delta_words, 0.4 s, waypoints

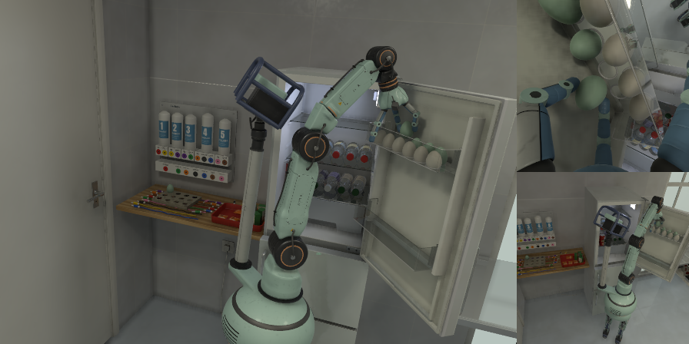R 500 228 1275, 45 89 8, -66 28 69, 96, tips 0 -46 146, 97 56 127, -8 7 147. Base. Camera 925, 2 31 95, 100 -7 0

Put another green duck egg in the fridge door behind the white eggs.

R left 2 down 25 near 2 tipnear 1 tipleft 5 close 15t500510498i501500499m503490496 B500500500
